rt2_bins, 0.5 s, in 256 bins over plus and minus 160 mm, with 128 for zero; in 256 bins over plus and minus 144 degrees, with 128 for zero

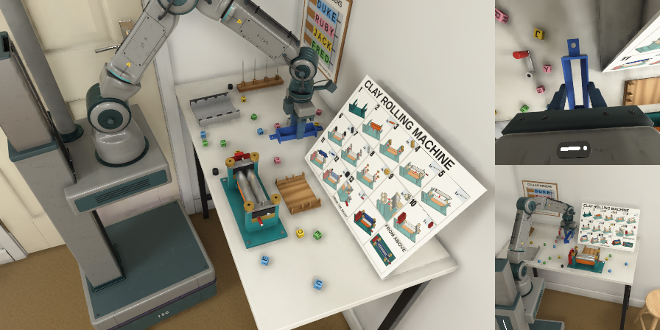R 548 -238 69, 1 0 -100, -20 -98 0, 41. Camera 24 -933 796, 32 62 -72, 89 -46 0

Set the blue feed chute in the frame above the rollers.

0 110 116 230 128 128 111 184
